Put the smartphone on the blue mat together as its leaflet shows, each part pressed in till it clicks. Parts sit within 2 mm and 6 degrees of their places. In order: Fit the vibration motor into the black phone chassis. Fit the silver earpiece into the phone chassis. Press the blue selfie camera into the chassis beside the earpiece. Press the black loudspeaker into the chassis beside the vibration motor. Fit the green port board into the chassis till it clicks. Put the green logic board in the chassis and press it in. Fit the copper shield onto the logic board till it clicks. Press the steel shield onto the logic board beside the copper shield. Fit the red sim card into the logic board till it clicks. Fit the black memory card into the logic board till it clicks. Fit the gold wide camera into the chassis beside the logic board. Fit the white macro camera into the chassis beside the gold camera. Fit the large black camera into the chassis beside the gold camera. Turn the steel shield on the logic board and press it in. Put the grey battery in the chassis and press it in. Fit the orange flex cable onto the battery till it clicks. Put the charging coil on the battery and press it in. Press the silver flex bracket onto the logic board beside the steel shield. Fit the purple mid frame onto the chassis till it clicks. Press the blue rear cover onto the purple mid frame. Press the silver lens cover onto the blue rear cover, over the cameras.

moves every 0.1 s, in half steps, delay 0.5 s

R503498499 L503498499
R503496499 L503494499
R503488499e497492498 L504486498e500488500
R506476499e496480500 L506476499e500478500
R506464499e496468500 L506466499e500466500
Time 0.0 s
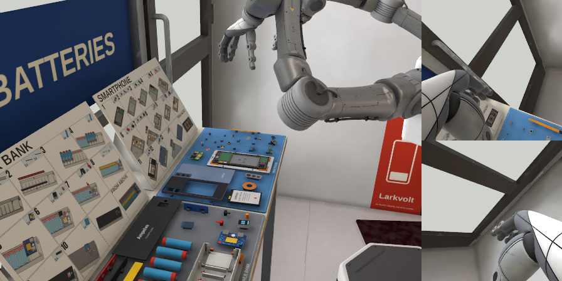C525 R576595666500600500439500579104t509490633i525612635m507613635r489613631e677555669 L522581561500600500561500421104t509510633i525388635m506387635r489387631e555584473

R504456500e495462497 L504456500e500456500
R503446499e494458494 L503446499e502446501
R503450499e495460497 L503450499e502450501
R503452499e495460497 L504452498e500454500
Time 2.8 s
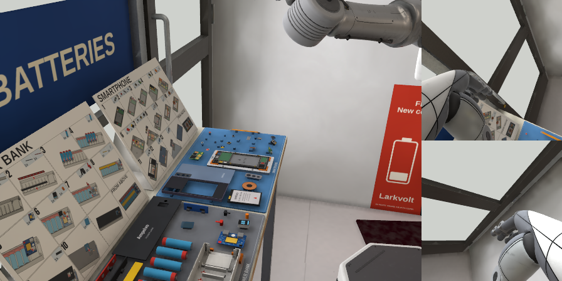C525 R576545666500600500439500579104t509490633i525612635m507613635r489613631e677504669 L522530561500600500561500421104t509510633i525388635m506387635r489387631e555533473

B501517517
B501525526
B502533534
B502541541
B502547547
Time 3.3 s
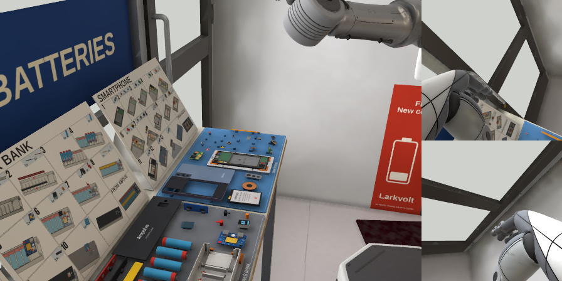C525 R575545665500600500438500579104t509490633i525612635m507613635r489613631e674504668 L522530559500600500562500421104t509510633i525388635m506387635r489387631e555533471

B501552552
B501556556
R506496499 B502559560
B502561562
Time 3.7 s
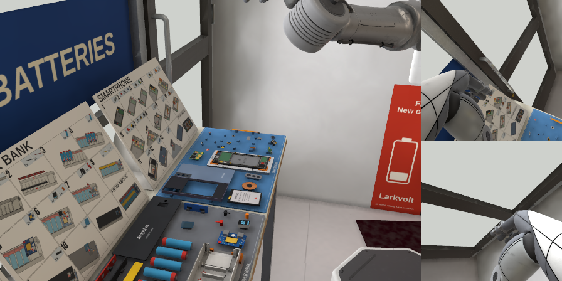C525 R556545648500600500432500574104t509490633i525612635m507613635r489613631e659504661 L512530539500600500568500427104t509510633i525388635m506387635r489387631e552533457

B501561562
B501561561
B501559560
B502556557
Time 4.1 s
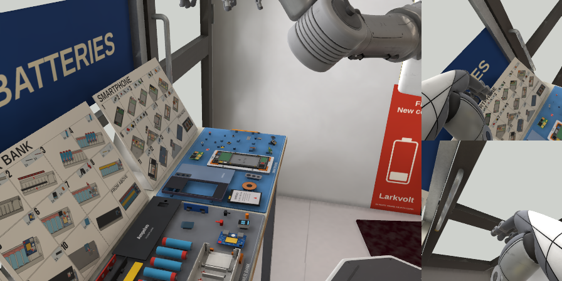C525 R524545611500600500422500562104t509490633i525612635m507613635r489613631e625504641 L496530496500600500578500438104t509510633i525388635m506387635r489387631e550533423

B502550552
B502545546
B501539539
B501532532
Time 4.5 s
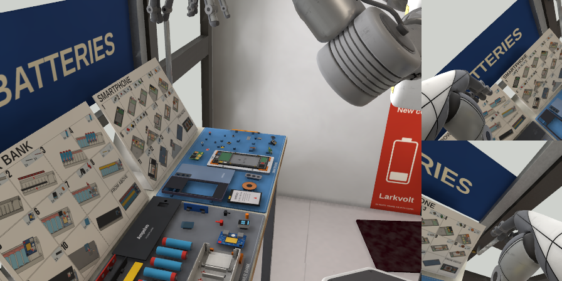C525 R494545563500600500412500547104t509490633i525612635m507613635r489613631e588504611 L488530445500600500588500453104t509510633i525388635m506387635r489387631e553533383

B501524524
B501515516
B501507507
hold
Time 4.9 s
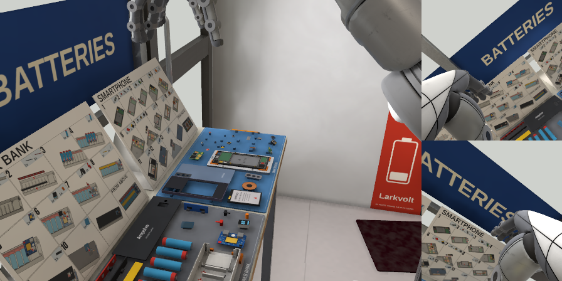C525 R476545520500600500406500534104t509490633i525612635m507613635r489613631e562504581 L488530403500600500594500467104t509510633i525388635m506387635r489387631e562533350

hold
hold
hold
hold
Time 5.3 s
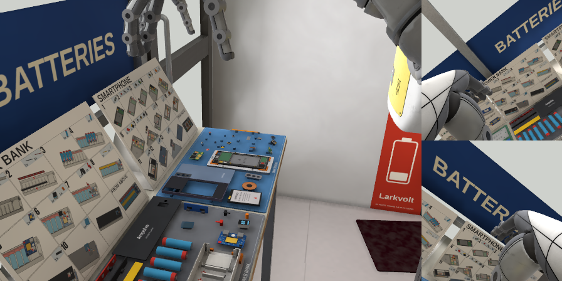C525 R471545501500600500404500527104t509490633i525612635m507613635r489613631e551504565 L490530384500600501596500473104t509510633i525388635m506387635r489387631e569533334

hold
hold
hold
R505498503
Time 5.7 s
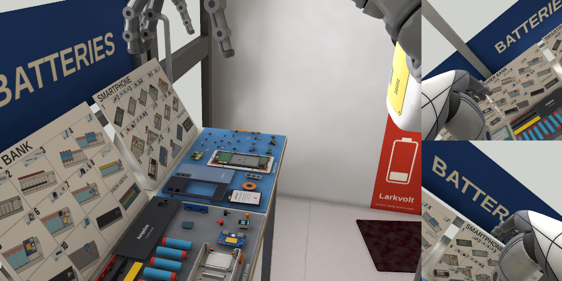C525 R471545502500600500404500528104t509490633i525612635m507613635r489613631e550504564 L490530386500600500596500473104t509510633i525388635m506387635r489387631e569533334

R506504494493500500500 L504498500
R509514482481502497500
R515524474466504494500e496530521
R523528465452508490500e502534534
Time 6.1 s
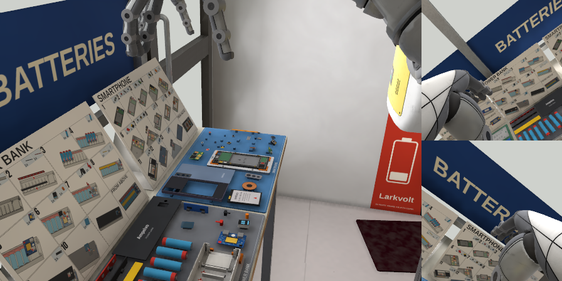C525 R471545501500600500404500528104t509490633i525612635m507613635r489613631e550504563 L490530385500600500596500473104t509510633i525388635m506387635r489387631e569533333

R533528457436514485500e502548544
R540520452419520479500e503562554
R547506449405528470500e510574566
R549486458393536460500e517584573
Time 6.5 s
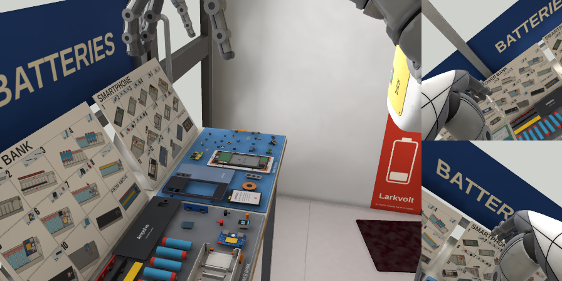C525 R472547498502600491404504528104t509490633i525612635m507613635r489613631e550506565 L490530385500600500596500473104t509510633i525388635m506387635r489387631e569533334

R546464473384544447500e525594576
R539444499377550433500e538600582
R526430533371554419500e550606582
R509428575368558406500e561610582
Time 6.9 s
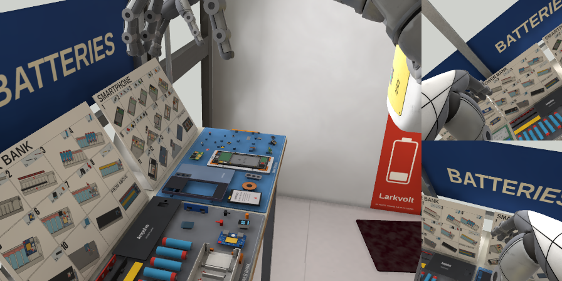C525 R479552487509582444410530531104t509490633i525612635m506613635r489613631e550515574 L490530385500600500596500473104t509510633i525388635m506387635r489387631e569533334

R491440613365560392500e573612578
R478468648364560382500e585606574
R473508675363558376500e598600570
R476550692364558375500
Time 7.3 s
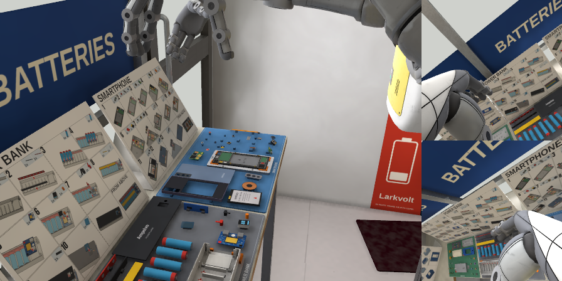C525 R487540480500510401442581508104t509490633i525612635m506613635r489613631e556532590 L490530385500600500596500473104t509510633i525388635m506387635r489387631e569533334

R487594694367558374500
R511632683369558378500
R535660663376558382500
R562678640385560388500
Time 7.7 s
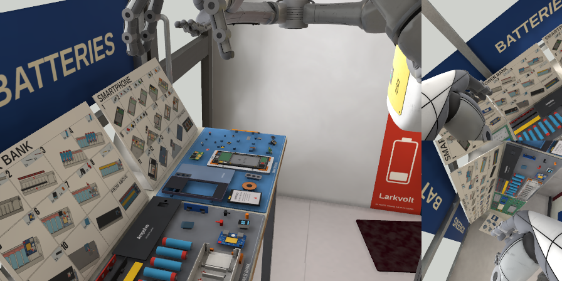C525 R481528507438450439501577436104t509490633i525612635m506613635r489613631e572551608 L490530385500600500596500473104t509510633i525388635m506387635r489387631e569533333

R587682613396564392500
R610676585409564401500
R625662561421562409500
R629642543434558417500e578500512
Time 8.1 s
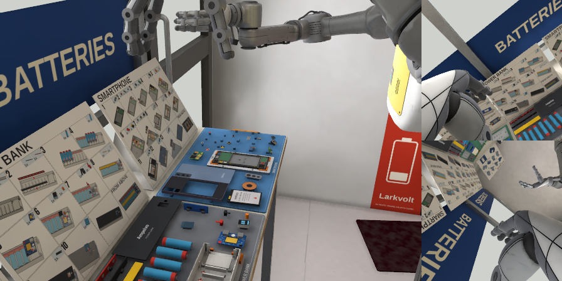C525 R479552548400506504495486401104t509490633i525612635m506613635r489613631e595566620 L490530385500600500596500473104t509510633i525388635m506387635r489387631e569533333

R626618529449554424500e563492510
R618594516461546435500e551490506
R602572508470538447500e540490504
R582552503479530458500e528490504
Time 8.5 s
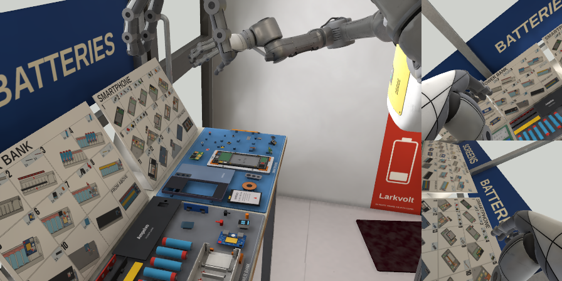C525 R499592570439578509432453444104t509490633i525612635m506613635r489613631e618572626 L490530385500600500596500473104t509510633i525388635m506387635r489387631e569533334

R557532501488520471500e515492503
R532516502495510485500
hold
R504500500499500497500
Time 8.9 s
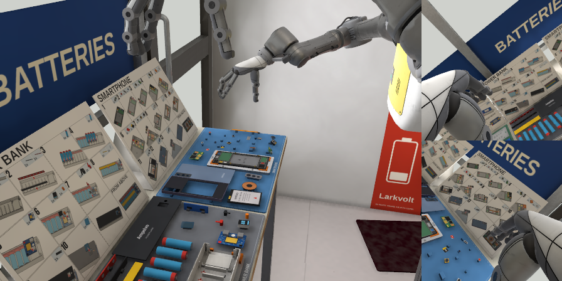C525 R528618575488598488401487492104t509490633i525612635m506613635r489613631e636571629 L490530385500600500596500473104t509510633i525388635m506387635r489387631e569533334

hold
R502498501
hold
Ri498500500m499486500r500495501
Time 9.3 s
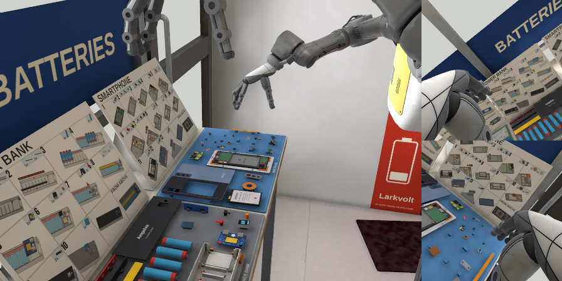C525 R536623574499598483400499502104t509490633i525612635m506613635r489613631e639570629 L490530385500600500596500473104t509510633i525388635m506387635r489387631e569533334

Ri495500500m498458489r499471498
Ri493500500m499440463r499437474
Ri494500499m501451448r501438447
Rm502476458r504465447
Rm501495479r503491468
